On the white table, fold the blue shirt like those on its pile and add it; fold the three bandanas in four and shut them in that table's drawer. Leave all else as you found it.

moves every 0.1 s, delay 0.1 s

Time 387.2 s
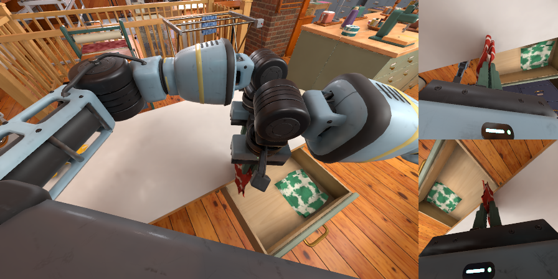C550 R528594303500600508400500504008e604547282 L532593328499600492600500496003e456541318 E512550

R502499502500493500500 L495499502500493500500
R504499503500489500500 L492499502500489500500
R505499504500486500500 L490499502500486500500
R505499505500484500500 L489499503500485500500
R505498506500484500500 L490499503500484500500
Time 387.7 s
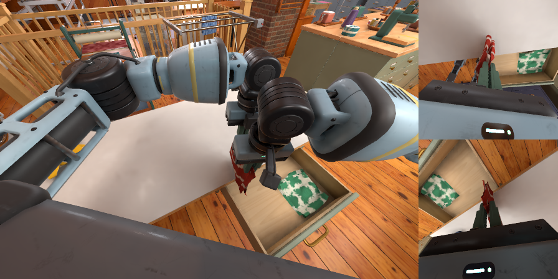C550 R530593304499600508401500485008e606547281 L528593329501600492599500515003e451541319 E512550

R505498507500484500500 L490499503500484500500
R505499507500485500500 L491499503501485500500
R505499507500485501500 L491499503501485500500e489496501
R506499508500484501500 L492499503500484500500e491497501
R506499508501484500500 L493499503500484500500e493498501
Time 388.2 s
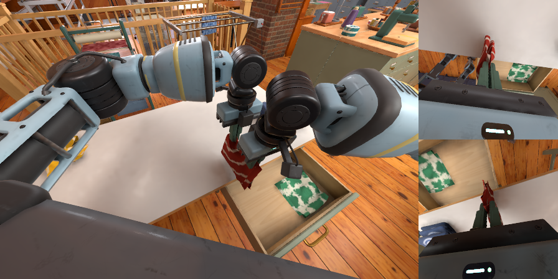C550 R533592308496600507410499457008e608548280 L523592331503600493590500544003e445541320 E512550

R505500509501485500500e503497498 L495500503500484500500e493499500
R505499509500485500500 L495500504500484500500e493498500
R506499509500484500500 L496500504500485500500
R506500510501484500500 L497500504501485500500
R506500511501485500500 L498499504502484499500
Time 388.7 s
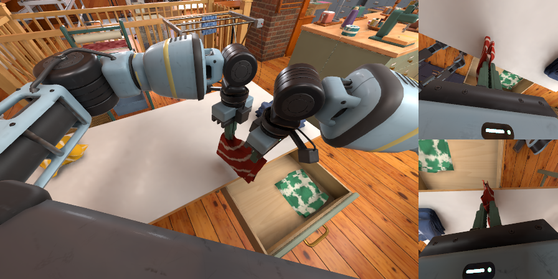C550 R536592313494600506427500432008e610547279 L520592333505600494573500568003e441540320 E512550

R506500512501485499500 L498500504501484499500
R506500513502485499500 L497500504501485500500
R506500514502485499500 L498500504502485500500
R507500515501485500500 L498500503502484499500
R506500516501484500500 L498500503502484499500
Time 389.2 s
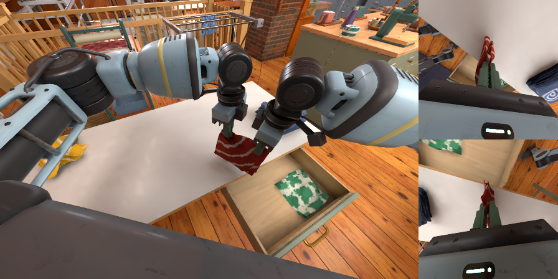C550 R539592319494600507447502415008e610547279 L519592335507600498552498585003e439540320 E512550

R506500517502484499500 L498500504501485500500
R505500517502485499500e497496502 L499500504501485500500e497495499
R505499517502485500500 L499500503502484499500
R504499516502485500500 L499500502502484499500
R503500515502485499500 L499501501501485500500
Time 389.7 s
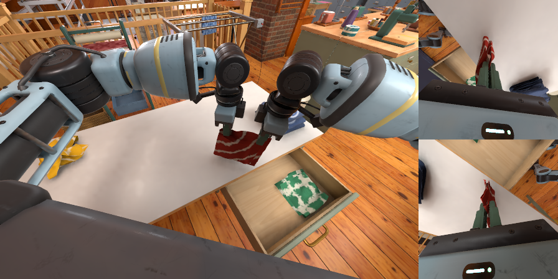C550 R543592329493599507477505403008e608547280 L518592337509600504521495598003e437539320 E512550

R503500515502485499500 L500500501502485500500
R503500515502485500500 L500500501502484500500
R502500515502485500500 L501501501502484500500
R501501515503485500500 L501501501503485500500
R500502516503485501500 L502501500503485501500
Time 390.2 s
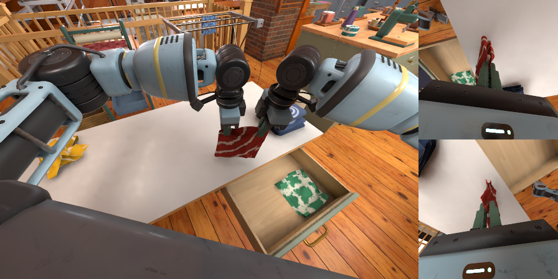C550 R544592337492599508506509401008e605547282 L518592338507599509492492599003e438538320 E512550

R500502516503485501500 L502502500503485501500e506494499
R500503516503485501500 L503503500503485501500
R500503515503485501500 L503503499503484501500
R499505513503485501500 L503506499503484501500
R499504511504485501500 L503505499503485500500
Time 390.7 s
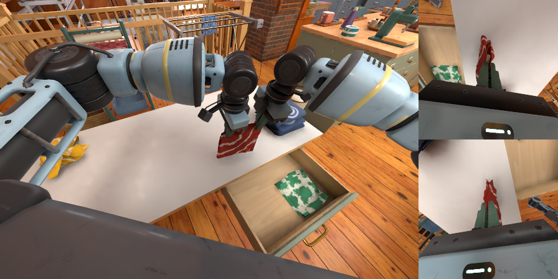C550 R544595346487599510534514407004e602549284 L520594338501599516463486592003e443537320 E512550

R500506506504487501500 L503505497503487501500
R501507501504490501500 L503507495504489502500
R506511491506494503500e520506489 L506511489506493503500
R510515482507498504500 L510515482507497504500e519500498
R513515478506501504500 L512514479507499504500
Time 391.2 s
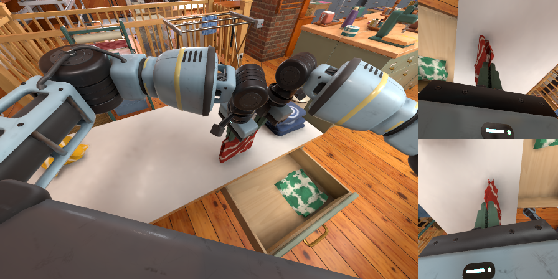C550 R545599345482597516550523417004e610552278 L522599333495597523447478582003e450538319 E512550

R513511478506501504500 L513510478507500504500
R512511477505501504500 L512511478505500504500
R513509477505501503500 L512509478505499503500
R513510478505500503500 L512509479505499503500
R512511479504500503500 L512511479505500503500
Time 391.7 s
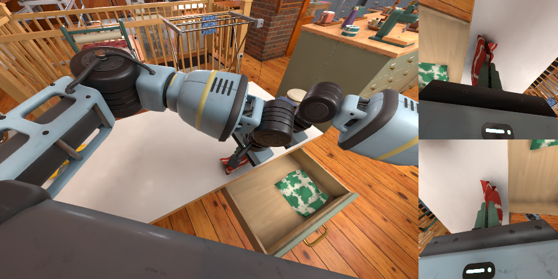C550 R552605333476593527547535419004e624558265 L529605321488593534448465578003e463539316 E512550

R511513480503500503500 L511513480504500502500
R510515481503500502500 L510515481503500502500
R510518482503500502500 L510517482503500502500e523507491
R510519483503501502500 L510518483503499502500e521507491
R509520485 L508519485502500501500
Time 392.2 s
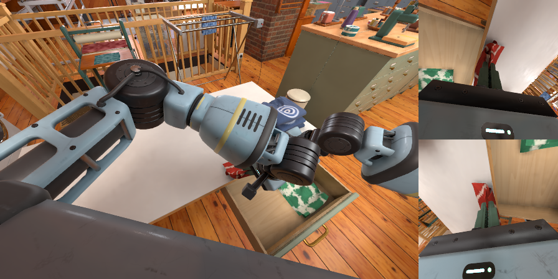C550 R558613322471590533545543422004e632562252 L535613311483590540449457575003e475543312 E512550

R507521487502500501500 L507521487502500501500
R506523488 L506523489
R506525489501500501500 L506524489501500501500
R506525491 L505525491
R505525493 L504525492501500500500
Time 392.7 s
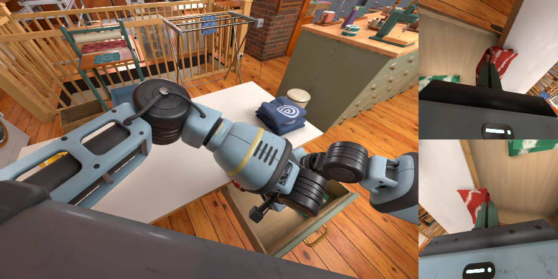C550 R562626316470588535544546423004e635567244 L539625304481588543450454573003e482551308 E512550

R504525494 L504525493
R503526495 L503526495
R503526495e499507498 L503526495499500499500e500525494
R503524495500500499500 L503524495
R502515497 L501515497
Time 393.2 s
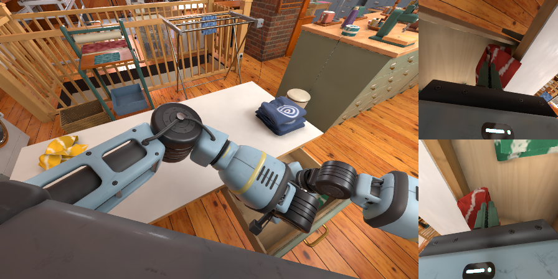C550 R564640312470589535544546423004e634572241 L541639301482589542449454573003e485563304 E512550

hold
R500500500 L500500499
hold
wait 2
L499500501
hold
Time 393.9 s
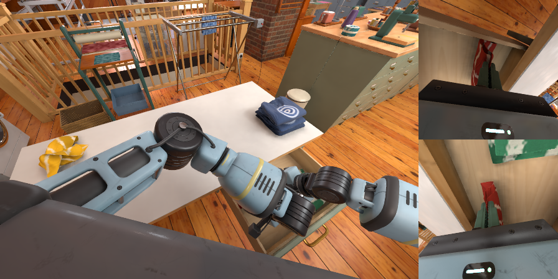C550 R564642312470589535544545423004e634572241 L541642300482589543449455573003e485564304 E512550

hold
hold
R501512498498500499500 L501511498498500499500
R503523495496500498500 L502523495496501498500e496520497
R505525492494500497500 L504525491494501497500e492527496
R507519490493499496500 L506519489493500495500
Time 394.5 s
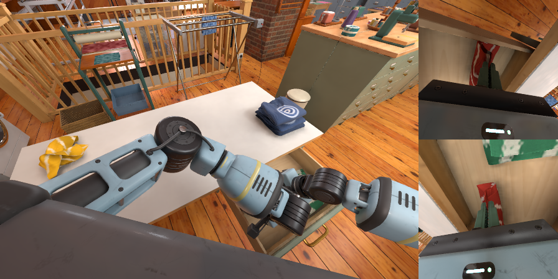C550 R565649310472591531545541421004e633575242 L541648299484591539449459576003e483571303 E512550

R507512488494499495500 L507512488493500495500
R507507488495500496500 L506508488494501496500
R504503493497500498500 L504504492
hold
R500500500
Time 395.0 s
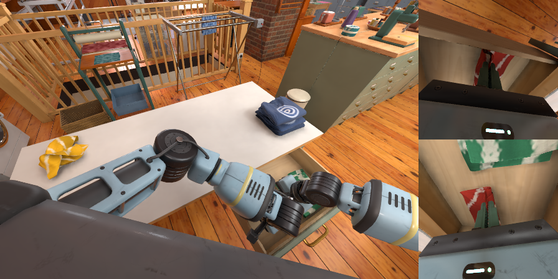C550 R568654305477595523548531418004e633575243 L544653294490595530448469579003e482575302 E512550

hold
hold
R501501498499500499500 L501501498499500500500
R503503496497500499500 L502503496498500499500
R504505494496499498500 L504505493496500498500
R505506491496499497500 L505506491495500497500
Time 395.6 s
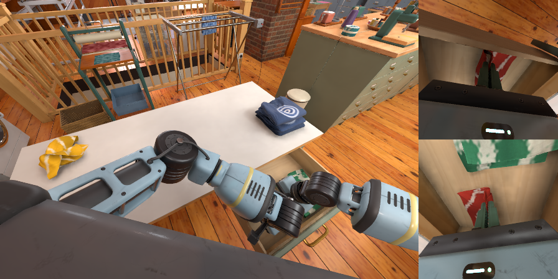C550 R569655304479596519549527417004e633575243 L545654292492596527447473580003e482576302 E512550

R505506490495499497500 L505507490495500497500
R506506490495499497500 L505507490495500497500
R505507491495500497500 L505507490495500497500
R505507491495500497500 L505507491495500497500
R504506493496499497500 L504506493496500498500
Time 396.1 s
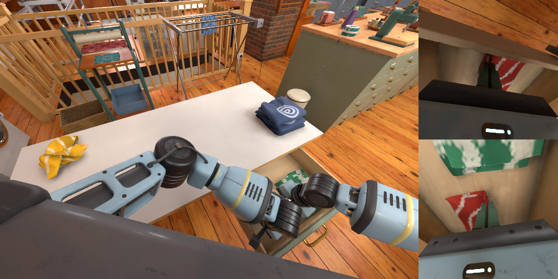C550 R571659298484598510551517416004e632576243 L548658287497598518446483583003e481579301 E512550

R503504495497500498500 L503504495497500498500
R502502497 L502502497
R501501499
hold
hold
R501500499499499499517 L501500498499501500517
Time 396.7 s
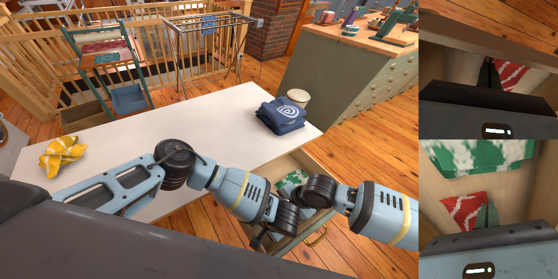C550 R572660297486599507551514415004e632576244 L549659285499599516446486583003e480581300 E512550

R502500497498499498500 L502500495498501499500
R503498495497500498500 L503499493497501498500
R503496493496500497500 L504497493496501497500
R503495493496499497500 L504495493495501497500
R504494493496499498500 L504494493496500497500
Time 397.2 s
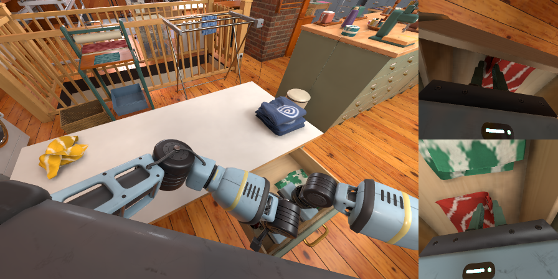C550 R574658294490600502553506415021e632575245 L551658282503600509447494585020e479581301 E512550

R504494492496500498500 L504493493497500498500
R504493493497500498500 L504494493497500498500
R503493494498500498500 L503493494497500499500
R502492496498500499500 L502492496498500499500
R501491498 L501491498
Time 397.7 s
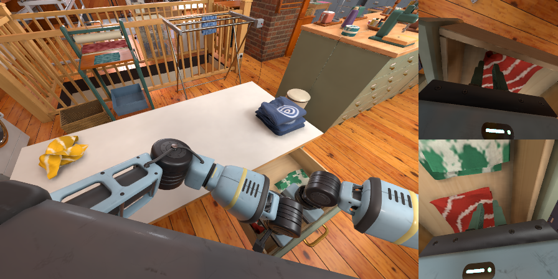C550 R576655291494600496553500415021e633573244 L553654279507600504447500585020e478581301 E512550

R500490500 L500490500
R500490500 L500489500e501491504
R500489501 L500489501
R499489502 L499490502
R498490502 L499490503
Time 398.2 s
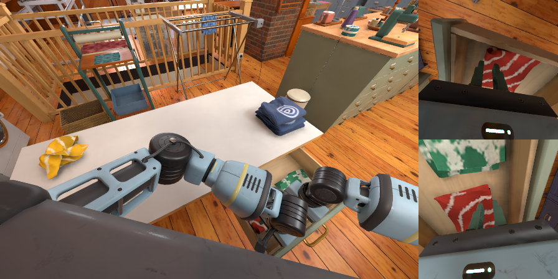C550 R576649291493600496553500415021e634570244 L552648279507600504447500585020e478577303 E512550

R498490502 L498490502
R499490503e501493504 L498491502
R499490503 L499491503
R498490503 L499490503
R498490503 L498489503
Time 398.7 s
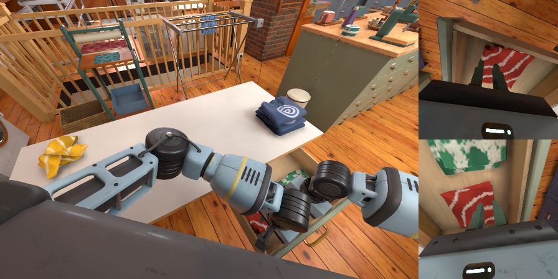C550 R575643292494600496553500415021e634567245 L552643280507600504447500585020e477574305 E512550

R499490502 L498490503
R499490502 L499490503
R499491503 L499490502
R499493502 L499492502
R499494501 L499495502
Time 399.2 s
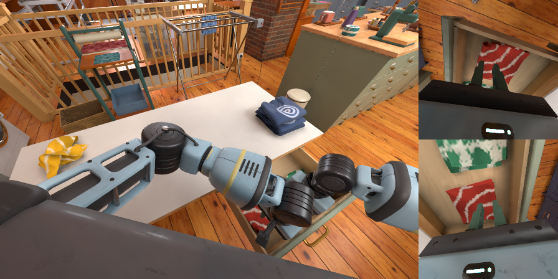C550 R574638294494600496553500415021e634566246 L551638281507600504447500585020e476572307 E512550

R499497501
hold
L500500500
hold
R500499500500500500540 L500499500
R502497501500502500500 L498492500
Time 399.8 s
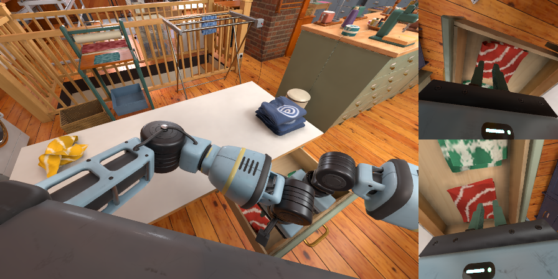C550 R574637294494600496553500415024e634565246 L551637282507600504447500585020e476572307 E512550

R505493503500505500500 L496484500
R507490504500508499500 L494476500500501500500e495484507
R509488505500511499500 L491470500
R510488506501512499500 L489468500
R510490506501512499500 L487471501
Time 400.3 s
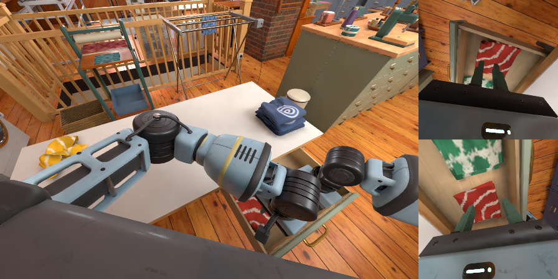C550 R578632296494600498539500408061e636563245 L547624282507600504448500585020e472565311 E512550

R511492506500513499500 L486474502501501500500
R511495507500513499500 L485477502
R511498507500514499500 L484480501500502500500
R511500507500515499500 L482482502499503500500
R512501508500516499500 L480483503499504500500
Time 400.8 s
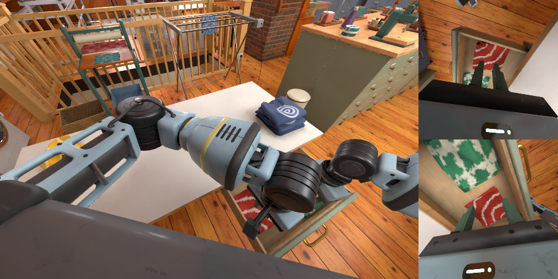C550 R584630300495600499513500401061e637562243 L538611283508600504451500587020e465559315 E512550

R512501509500516499500 L479484504500504500500
R512501509499516499500 L476485505500504501500e479488507
R512501509499516499500 L475485506500504501500
R512501509500516499500 L474487506500504500500
R512502509500516499500 L473488506500504500500
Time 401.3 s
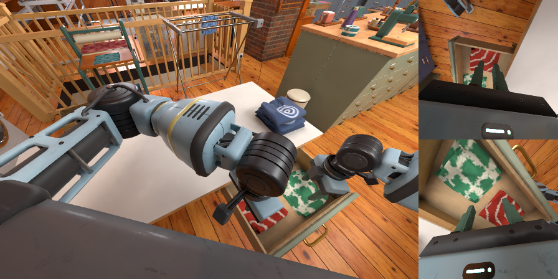C550 R591630305497600500482499402061e637562243 L525603286508600504458500591020e452554319 E512550

R512502509500516499500 L472488507500504500500
R512502509500516499500 L471489508500504501500
R512502509500516499500e499498503 L471490508499504501500
R512502509500516499500e499498504 L472491508499504500500
R511503508500516499500e499500503 L472492508500504500500
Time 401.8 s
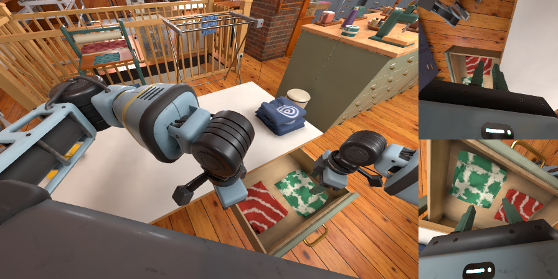C550 R598631310499600500453500412061e636562244 L509597290508600503465500594020e435551320 E512550

R510503507500515499500 L472492508500504501500
R511504507500514499500 L472492508500504501500
R511506507500514500500 L472494509500504500500
R510508506500513500500 L472494510500505500500
R510510506500513500500 L472494511500505501500
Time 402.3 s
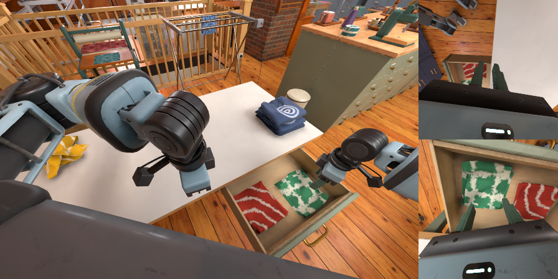C550 R603634314500600500431500428061e636563245 L494593295509600503473500596020e416549317 E512550

R510513506500513500500 L471495512500505501500
R509514506500513500500 L470496512499505500500e463495485
R508515506500513500500 L470496513499505500500
R509515506500513500500 L471496513500505500500
R508513504500510500500 L477498510500504500500
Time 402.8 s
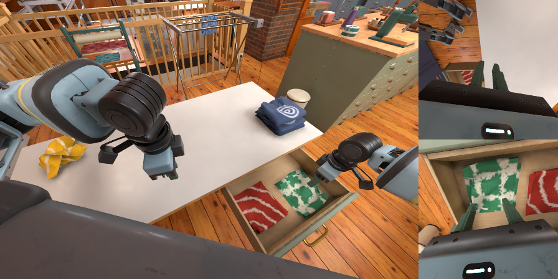C550 R608642317500600500415500447061e634567246 L478590302509600502482500598020e397548309 E512550

R505509503500507500500 L483499507500502501500
R503505502500504499500 L491499504500501501500
hold
R500500500500500500500 L500500500
hold
R500500499
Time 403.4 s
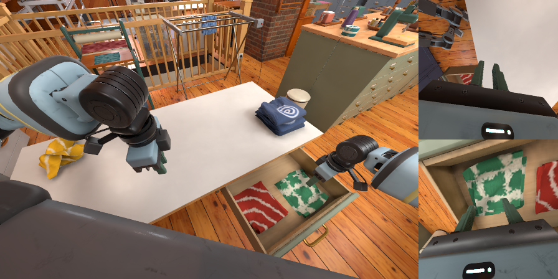C550 R610645318500600500412500453061e633568247 L473590304508600502485500599020e392548306 E512550

R500504497
R501508495499500500500
R502513493498500499500
R501517493498500499500
R501518494498500499500
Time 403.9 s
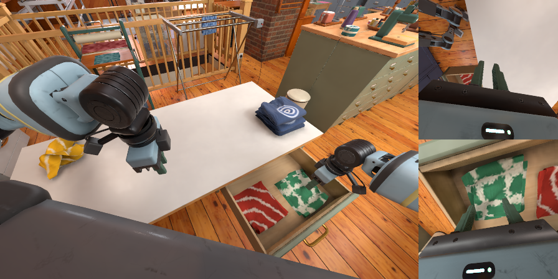C550 R610650315501600498412500453061e633570246 L473590304508600502485500599020e392548306 E512550

R501518495498500499500
R500519497
R500519499e496505505
R500516500
R501510501500501499500
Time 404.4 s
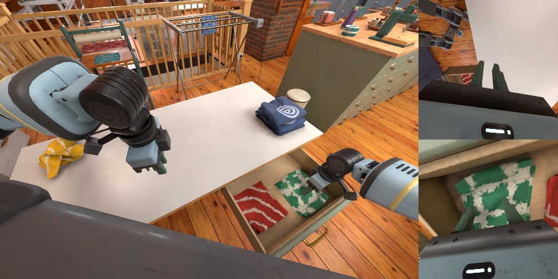C550 R610660313502600496412500453061e631574248 L473590304508600502485500599020e392548306 E512550

R500505500
R500502500500500500500
hold
R500500500
hold
R500502500
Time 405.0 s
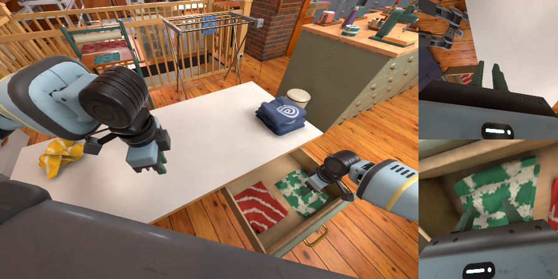C550 R610661313502600496411500454061e630574248 L473590304508600502485500599020e392548306 E512550

R500504500
R500505500
R500504500
R500504500
R500504500
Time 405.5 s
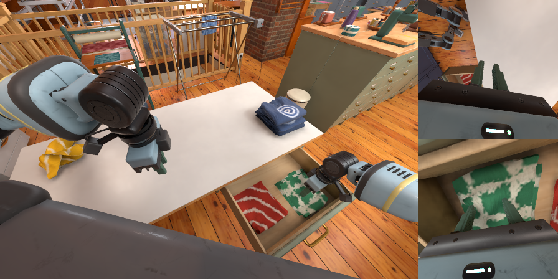C550 R610663313502600496411500454061e629575249 L473590304508600502485500599020e392548306 E512550

R500505500
R500505500
R500505500
R500500500
hold
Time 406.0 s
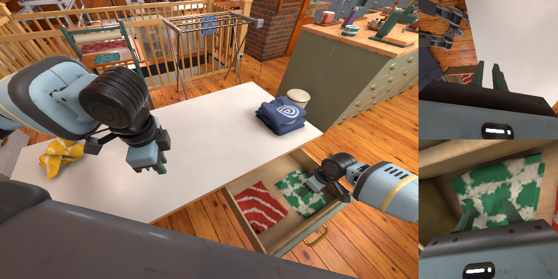C550 R611664314503600496411501454061e629576249 L473590304508600502485500599020e392548307 E512550

R500501500500500501497
R500500500500500500490
R500500500499500500505
R499500500499500500509
R500500500500500500500
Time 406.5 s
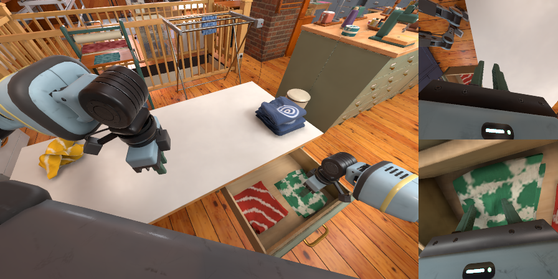C550 R610664314502600495411500454062e629576249 L473590304508600502485500599020e392548306 E512550

hold
R500501500
hold
R499499500500500500507
R499496499
R499494499
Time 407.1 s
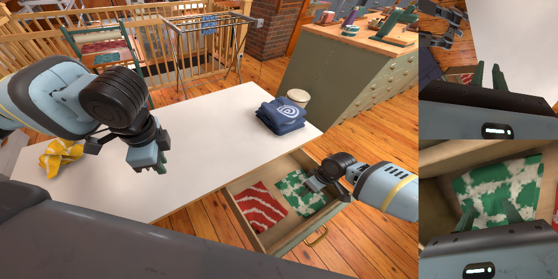C550 R610664313503600496411500454067e629576249 L473590304508600502485500599020e392548306 E512550

R499494499
R499496499
hold
hold
hold
